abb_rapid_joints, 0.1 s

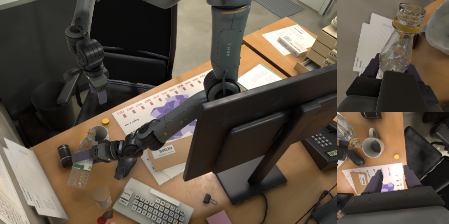R joints -26 16 -29 121 -38 -90 -87, 181 -97 947, 0 0 -100, -38 -92 0, 58. L joints 6 18 -58 63 -2 15 -59, 391 -19 837, 53 -74 -41, -46 15 -88, 66. Torso joints 650. Base. Camera 676 448 1765, -55 -27 -79, -52 85 7
T_ROB_R: MoveAbsJ [-26.4,16.1,-29.2,120.8,-37.5,-90.2,-86.9], vmax, fine, tool0;
T_ROB_R: g_MoveTo 58.1;
T_ROB_L: MoveAbsJ [6.0,18.1,-57.7,63.3,-2.4,14.7,-58.9], vmax, fine, tool0;
T_ROB_L: g_MoveTo 65.9;
Set_torso [650.4];
Set_base [0.0,0.0,0.0];

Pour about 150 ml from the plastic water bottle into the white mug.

T_ROB_R: MoveAbsJ [-26.4,16.0,-29.1,120.8,-37.5,-90.2,-86.9], vmax, fine, tool0;
T_ROB_L: MoveAbsJ [6.8,18.0,-58.5,62.8,-2.2,14.6,-60.2], vmax, fine, tool0;
T_ROB_L: g_MoveTo 56.2;
Set_base [-0.2,0.1,0.0];
